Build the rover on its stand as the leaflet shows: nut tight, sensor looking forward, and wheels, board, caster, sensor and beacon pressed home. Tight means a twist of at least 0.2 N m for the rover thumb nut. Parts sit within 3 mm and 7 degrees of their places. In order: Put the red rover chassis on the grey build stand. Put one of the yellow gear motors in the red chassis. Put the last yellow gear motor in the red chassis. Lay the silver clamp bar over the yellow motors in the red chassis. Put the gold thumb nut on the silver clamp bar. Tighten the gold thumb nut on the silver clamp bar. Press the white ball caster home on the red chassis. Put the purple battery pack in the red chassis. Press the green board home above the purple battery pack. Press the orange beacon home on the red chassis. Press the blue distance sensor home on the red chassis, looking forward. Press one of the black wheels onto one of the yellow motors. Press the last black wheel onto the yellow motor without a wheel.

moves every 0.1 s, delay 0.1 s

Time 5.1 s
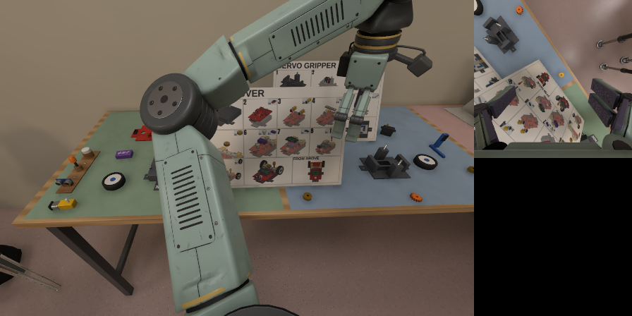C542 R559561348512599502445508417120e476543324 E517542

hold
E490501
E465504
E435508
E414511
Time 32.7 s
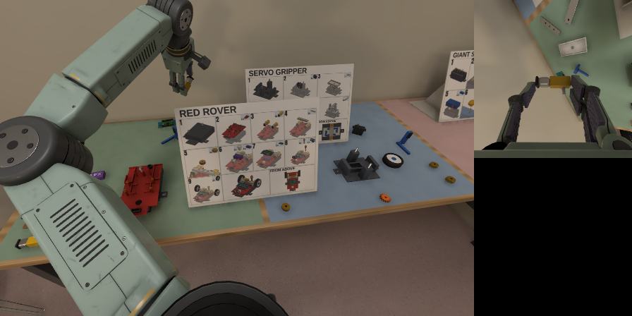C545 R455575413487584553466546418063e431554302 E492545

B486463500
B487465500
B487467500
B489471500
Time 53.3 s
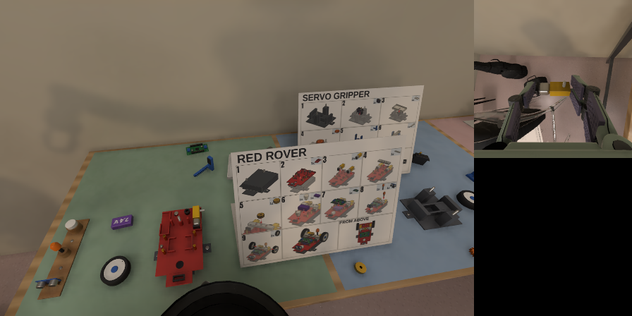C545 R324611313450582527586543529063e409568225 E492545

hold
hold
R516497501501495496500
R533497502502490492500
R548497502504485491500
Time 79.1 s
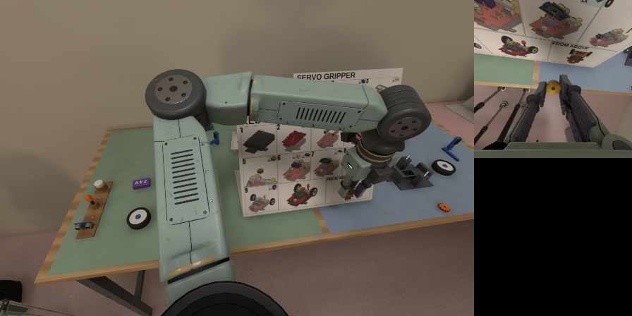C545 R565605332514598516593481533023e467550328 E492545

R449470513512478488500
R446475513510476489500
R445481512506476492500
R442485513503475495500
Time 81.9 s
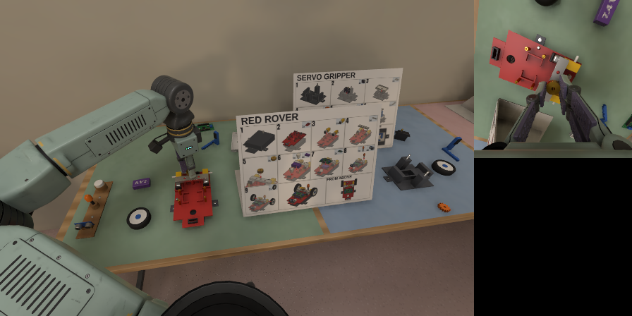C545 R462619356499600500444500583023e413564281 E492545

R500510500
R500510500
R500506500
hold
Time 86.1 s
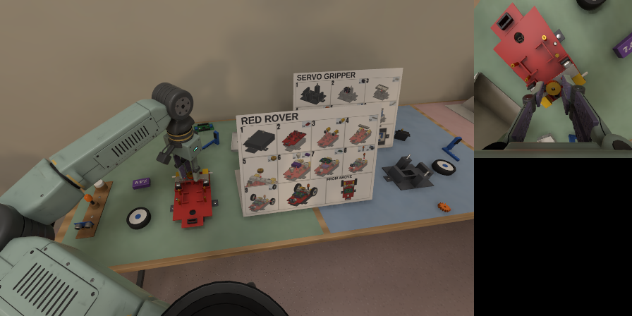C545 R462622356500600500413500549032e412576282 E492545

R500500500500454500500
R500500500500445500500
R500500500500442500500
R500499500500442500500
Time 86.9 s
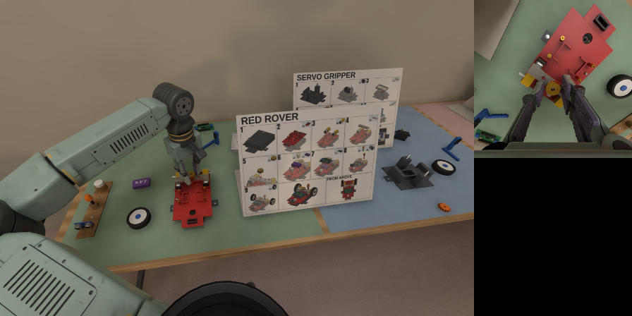C545 R462622356500600500448500414032e412570281 E492545

R500500500500441500500
R500500500500441500500
R500500500500441499500
R500500500500442500500
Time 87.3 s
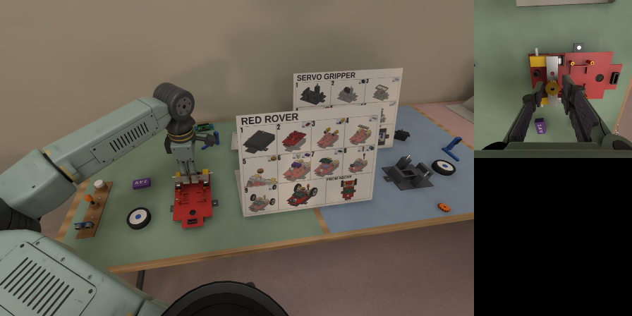C545 R462622356500600500532500405032e412567281 E492545

R500500500500442500500
R500499500501441500500
R500500500500441500500
R500500500500443500500
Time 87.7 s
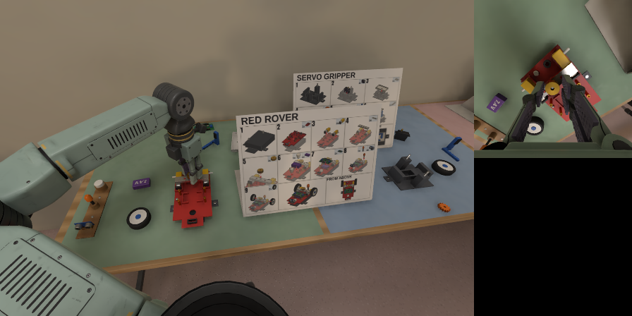C545 R462622356500600500593500463032e413562280 E492545

R500500500500441500500e502490499
R500499500500441500500
R500500500500442500500
R500500500500441500500
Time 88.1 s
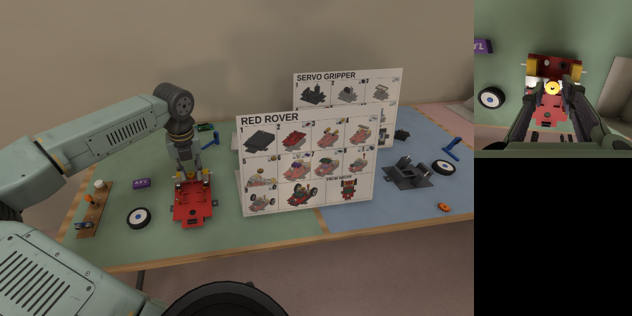C545 R462622356500600500588500548032e414557280 E492545

R500500500500442500500
R500499500500441500500e503488498
R500499500500442500500
R500500500500442500500
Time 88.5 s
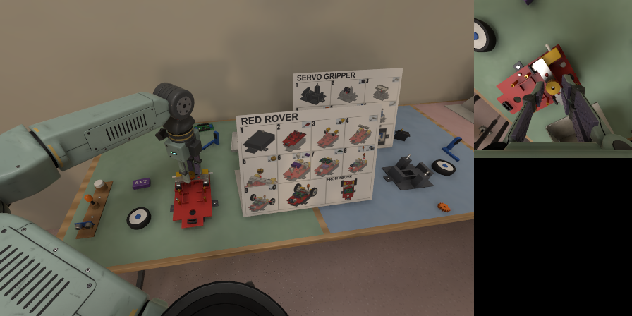C545 R462622356500600500520500598032e416551279 E492545

R500500500500444500500e504487499
R500500500500457500500e499501500
R500500500500471500479e497508500
R500500500500485500500
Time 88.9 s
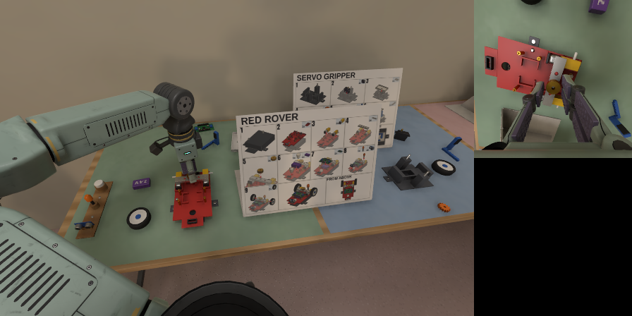C545 R462622356500600500450500587032e416550279 E492545

R500500500500495500500
hold
hold
hold
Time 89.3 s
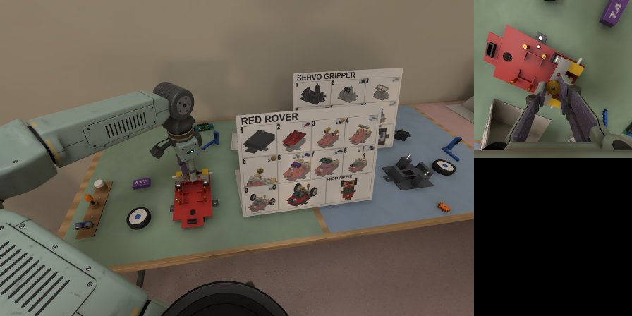C545 R462622356500600500443500582023e416550279 E492545

hold
hold
R500500500500525500500
R500500500500550500500
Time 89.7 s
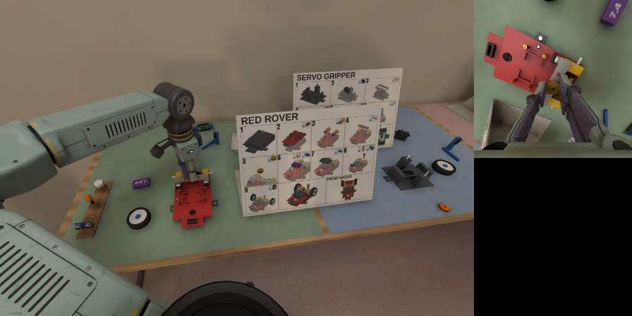C545 R462622356500600500446500584023e416551279 E492545

R500500500500559500500
R500500500500559500500
R500500500500560500500
R500500500500559500500e495517501
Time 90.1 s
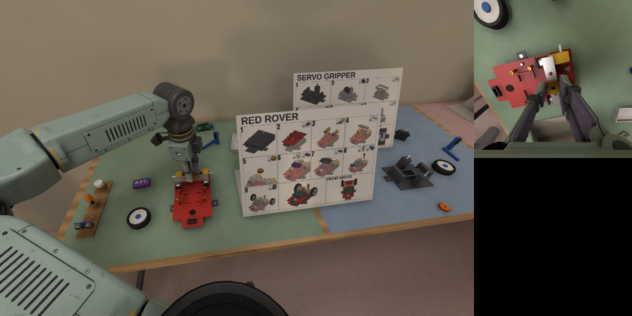C545 R462622356500600500531500595023e414556279 E492545

R500500500500559500500
R501500500500559500500
R501500500500560500500
R501500500500560500500
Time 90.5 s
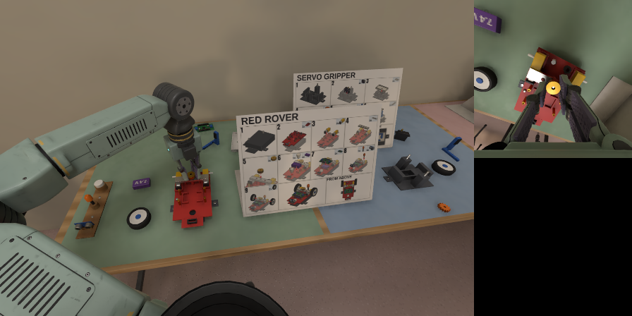C545 R462622356499600500593501536023e413563280 E492545

R501500500500560499500
R501501500500561499500
R501501500500560500500
R501500500500560500500
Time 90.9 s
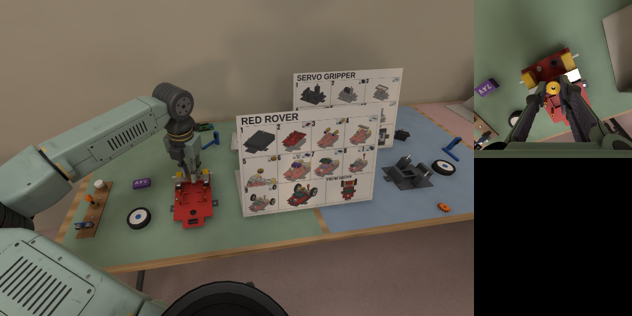C545 R462622356500600500586500450023e412567280 E492545

R501500499500559500500
R501500499500559500500e500513503
R501500499499560500500
R501501499499559500500
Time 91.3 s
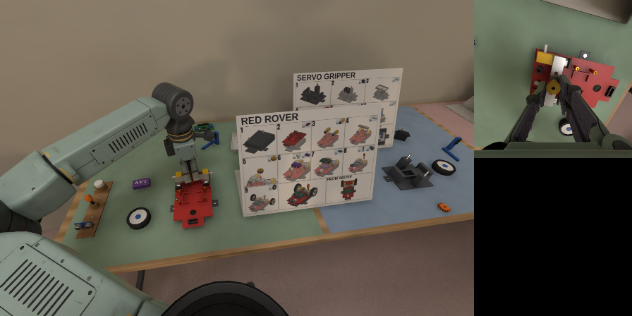C545 R462622356500600500516500401023e412571281 E492545

R501501499500561500500
R501501499500559500500
R501501499500559500500
R500501499500561500500
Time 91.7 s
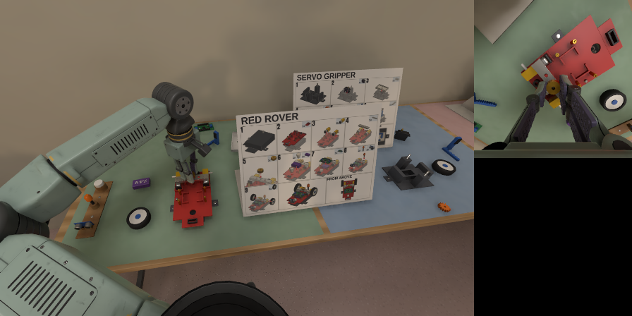C545 R462622356500600500433500426023e412574282 E492545

R500501499500560500500
R500501499500560500500
R500500499500560500500
R500500499500556500500
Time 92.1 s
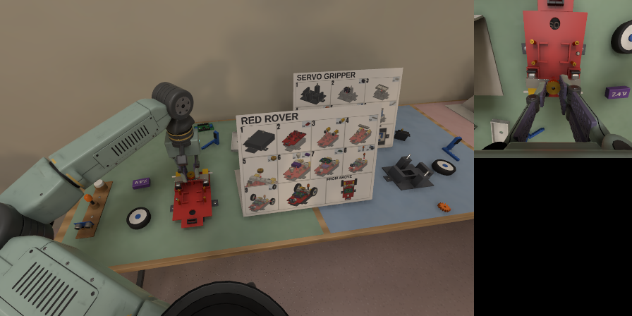C545 R462622356500600500400500506023e412576282 E492545

R500500499500536500500
R500500500500512500500
hold
hold
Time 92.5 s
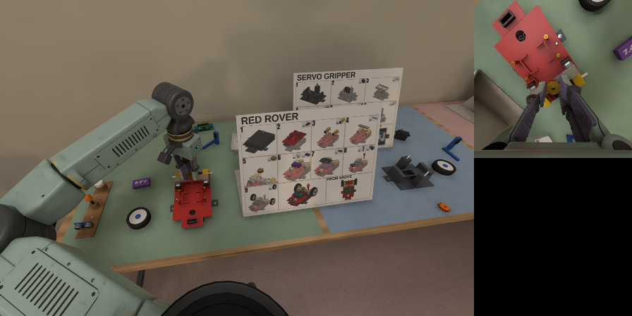C545 R462622356500600500412500547023e412577282 E492545

R500500500500500500515
R500500500500500500509
hold
hold
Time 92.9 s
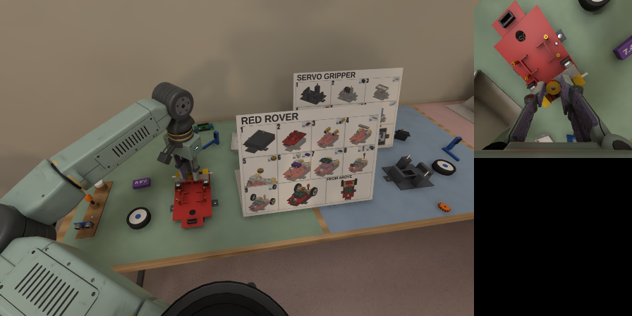C545 R462622356500600500412500547032e412577282 E492545

R500500500500487500500
R500500500500464500500
R500500500500447500500e500498500
R500500500500443500500
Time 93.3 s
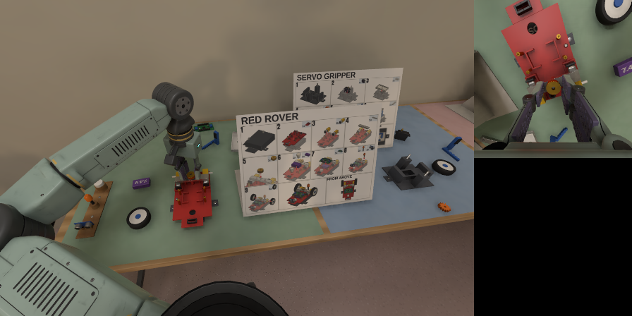C545 R462622356500600500400500502032e412576282 E492545

R500500500500443500500
R500500500500442500500
R500500500500442500500
R500500500500443500500
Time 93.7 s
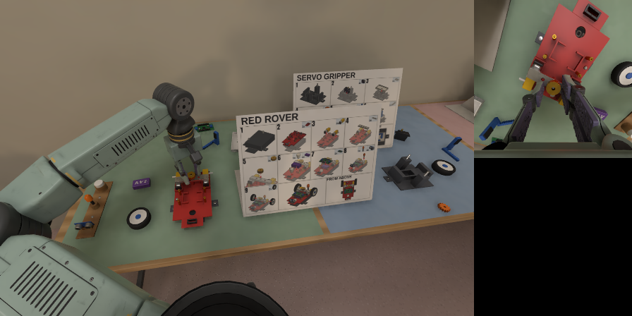C545 R462622356500600500434500425032e412573282 E492545

R500500500500443500500
R500500500500442499500e500497499
R500500500500441499500
R500500500500441500500
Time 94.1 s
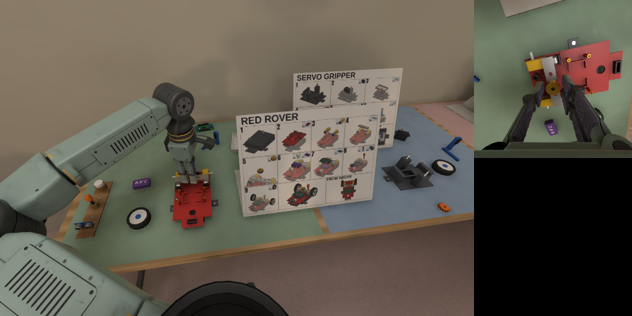C545 R462622356500600500514500401032e412571281 E492545

R500499500500441500500
R500499500500441500500
R500500500500443500500
R500500500500443500500e500494499
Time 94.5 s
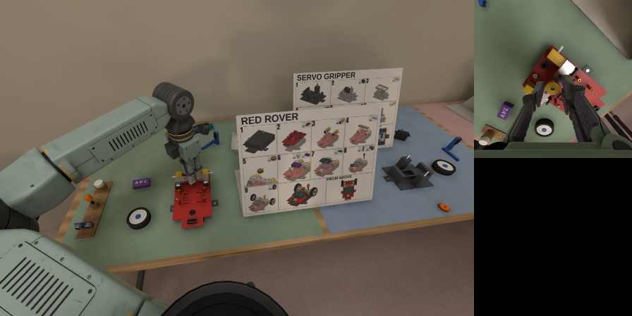C545 R462622356500600500584500446032e413566281 E492545

R500500499500441500500
R500500500500441500500
R500500500500441500500
R500500500500442500500
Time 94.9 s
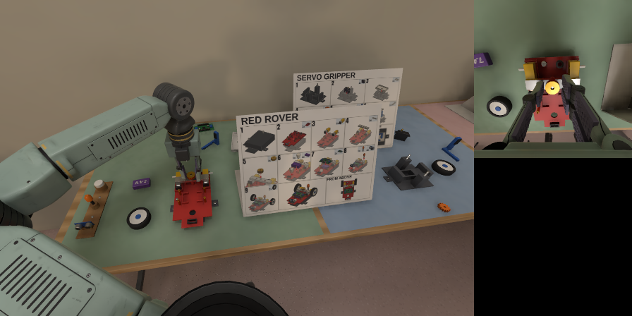C545 R462622356500600500595500531032e413563280 E492545

R500500500500443500500
R500499500500441500500
R499499500500442500500e502490498
R500500500500443500500
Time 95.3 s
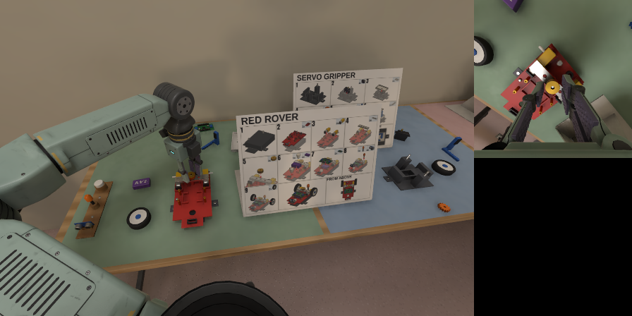C545 R462622356500600500537500593032e414557280 E492545

R500500500500443500500
R500500500500442500500
R500500500500448500500
R500500500500464500500
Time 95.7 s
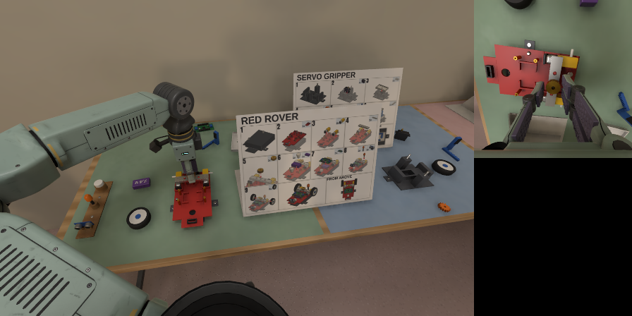C545 R462622356500600500458500591032e416551279 E492545

R500500500500478500479e500497499
hold
hold
R500500500500500500500
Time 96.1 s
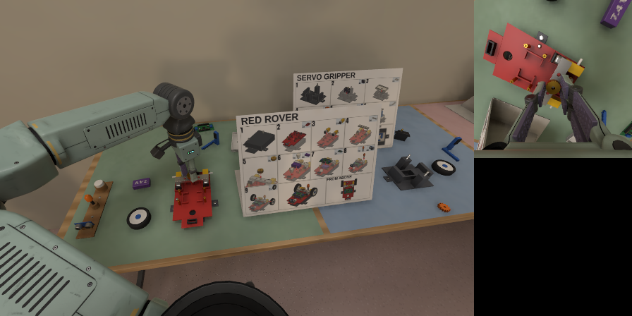C545 R462622356500600500441500581023e416550279 E492545

hold
hold
hold
hold
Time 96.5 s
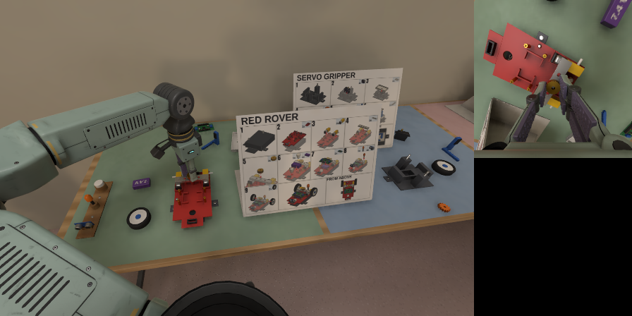C545 R462622356500600500441500581023e416550279 E492545

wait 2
R500500500500525500500
R500500500500550500500
R500500500500559500500
R500500500500560500500
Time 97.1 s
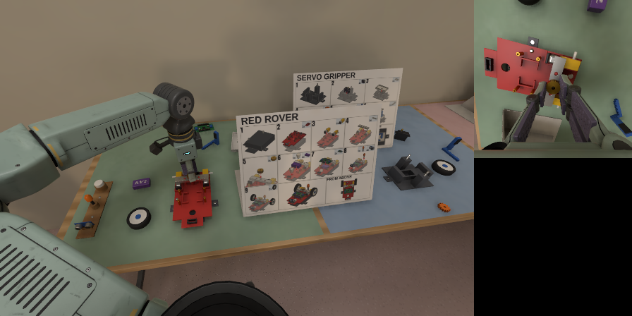C545 R462622356500600500484500599023e415554279 E492545

R500500500500561500500
R500500500500561500500e496517501
R500500500500561500500
R501500500500559500500
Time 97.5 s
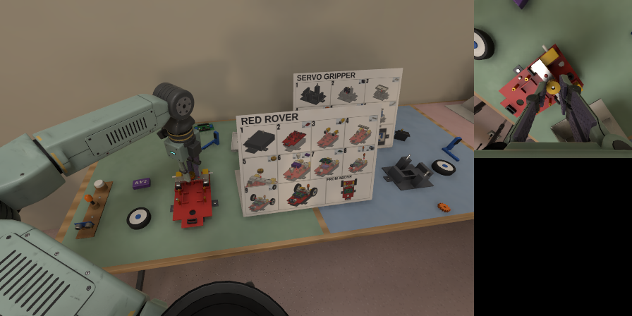C545 R462622356500600500568500574023e413561280 E492545

R501500500500559500500
R501500500500561500500
R501500500500560499500
R501500500500561499500
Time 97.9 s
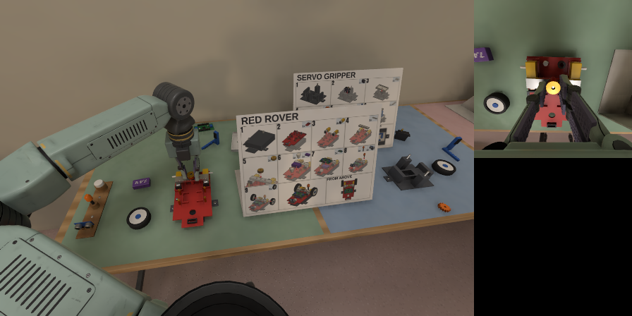C545 R462622356499600500600501494023e413565280 E492545

R501500500500560500500
R501500500500560500500
R501500500500560500500
R501500499500560500500
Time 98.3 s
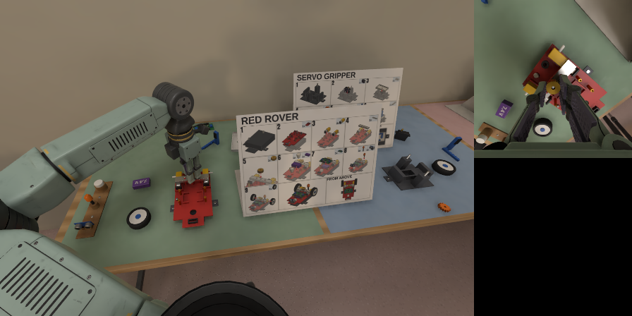C545 R462622356500600500558500418023e412569281 E492545

R501500499500560500500e499511502
R501500499500561500500
R501500499500560500500
R501500499499559500500
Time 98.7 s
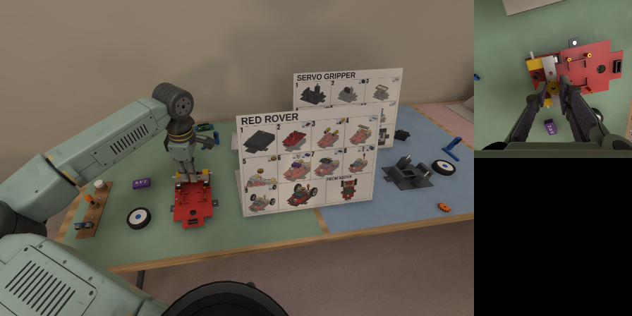C545 R462622356500600500472500404023e412573281 E492545

R501500499499560500500
R500500499500560500500
R500500499500561500500
R501500499500559500500
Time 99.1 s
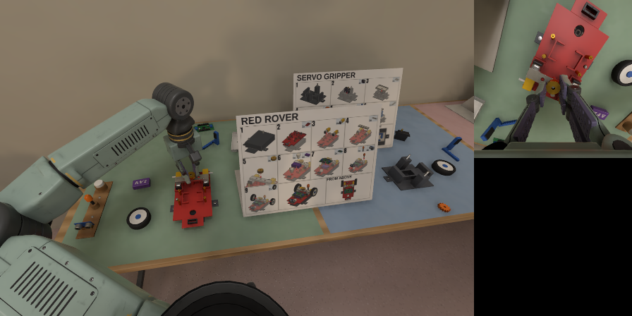C545 R462622356500600500408500462023e412575282 E492545

R501500499500561500500
R500500499500557500500
R500500500500535500500
R500500500500514500500
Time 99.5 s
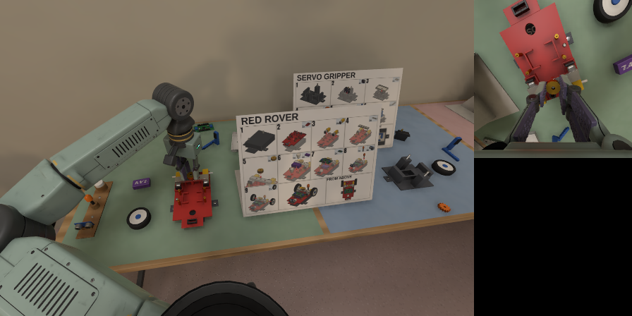C545 R462622356500600500409500542023e412577282 E492545

hold
hold
R500500500500500500515
R500500500500500500509
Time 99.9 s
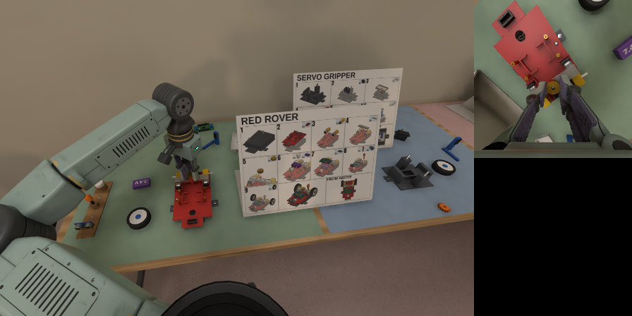C545 R462622356500600500412500547023e412577282 E492545

hold
hold
R500500500500496500500e500503501
R500500500500476500500e500499500
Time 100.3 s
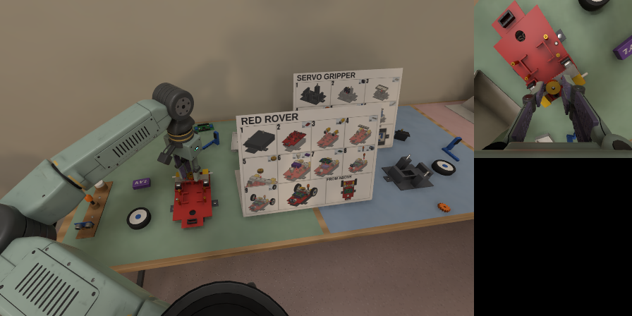C545 R462622356500600500411500546032e412577282 E492545

R500500500500454500500e500480497
R500500499500444500500
R500499499500441500500
R500500500500442500500
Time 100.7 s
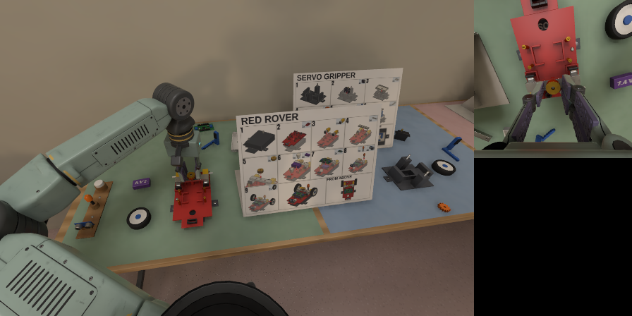C545 R462622356500600500402500482032e412571281 E492545

R500500501500441500500
R500500500500442499500
R500500500500441500500
R500500500500442500500
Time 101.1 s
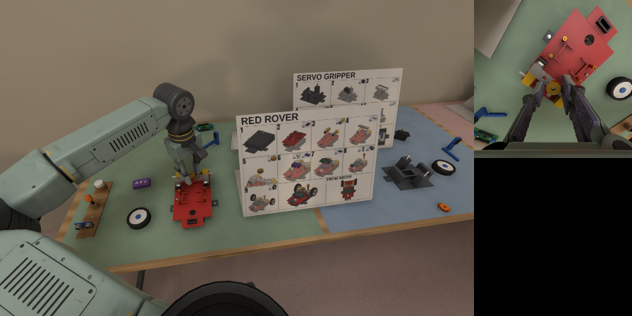C545 R462622356500600500451500413032e412567281 E492545

R500500500500441500500
R500499500500442500500
R500499500500441500500
R500500500500442500500
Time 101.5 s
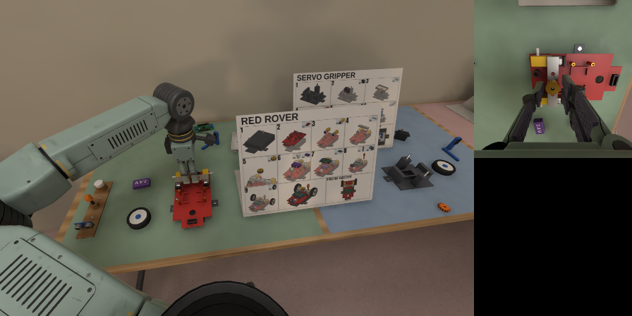C545 R462622356500600500535500406032e413562280 E492545

R500500500500441500500e501492498
R500500500501442500500e500497498
R500500500500441500500
R499500500500442500500
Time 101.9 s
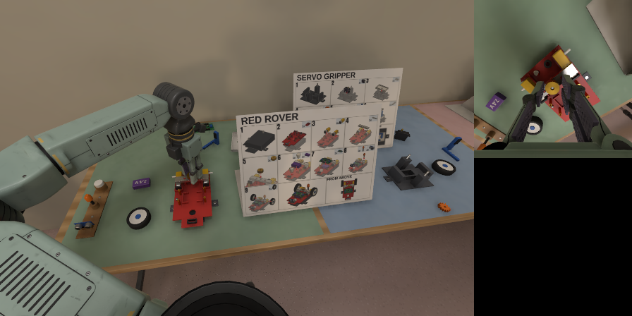C545 R462622356500600500594500466032e414559280 E492545

R499500500500441500500
R500499500500441500500
R500499500500441500500
R501500500500442500500
